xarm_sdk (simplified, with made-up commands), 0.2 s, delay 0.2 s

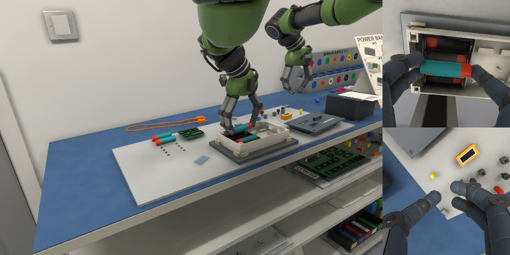R 477 -343 105, 0 0 -100, 44 90 0, 12, tips 0 -15 145, 12 14 146, -12 14 146. L 378 -16 73, 0 1 -100, 1 -100 -1, 59, tips 0 39 145, 12 -37 147, -12 -38 147. Base. Camera -102 370 308, 84 -41 -36, -46 -89 -7
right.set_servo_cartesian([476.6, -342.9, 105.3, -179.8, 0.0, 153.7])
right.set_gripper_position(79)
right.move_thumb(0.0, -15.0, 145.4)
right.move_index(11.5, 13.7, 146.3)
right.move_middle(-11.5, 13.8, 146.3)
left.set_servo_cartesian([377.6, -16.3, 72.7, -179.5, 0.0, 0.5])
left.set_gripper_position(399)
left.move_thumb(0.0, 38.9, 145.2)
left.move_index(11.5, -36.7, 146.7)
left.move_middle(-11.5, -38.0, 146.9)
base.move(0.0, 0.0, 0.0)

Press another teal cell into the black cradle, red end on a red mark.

right.set_servo_cartesian([476.7, -342.8, 105.2, -179.8, 0.0, 153.7])
right.set_gripper_position(81)
right.move_thumb(0.0, -15.5, 145.5)
right.move_index(11.5, 13.9, 146.2)
right.move_middle(-11.5, 13.9, 146.2)
left.set_servo_cartesian([378.9, -15.4, 53.0, -179.9, -0.1, 0.0])
left.set_gripper_position(298)
left.move_thumb(0.0, 29.8, 144.3)
left.move_index(11.5, -30.6, 146.4)
left.move_middle(-11.5, -29.0, 145.9)
